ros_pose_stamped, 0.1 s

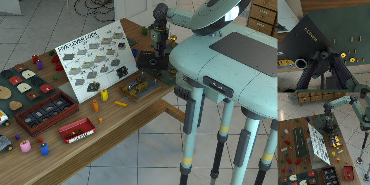R 607 -211 923, 0 -1 -100, -10 -99 1, 22. Base. Camera -488 1015 1960, 56 -54 -63, -70 -71 0
pose: {position: {x: 0.6068, y: -0.2106, z: 0.9232}, orientation: {x: 0.999, y: -0.051, z: 0.001, w: 0.005}}
gripper: {position: 0.0217}
base: {forward: 0.0000, left: 0.0000, turn_left: 0.000}

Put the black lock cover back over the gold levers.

pose: {position: {x: 0.6026, y: -0.1454, z: 0.9304}, orientation: {x: 0.990, y: 0.139, z: 0.001, w: 0.001}}
gripper: {position: 0.0127}
base: {forward: 0.0000, left: -0.0001, turn_left: 0.000}
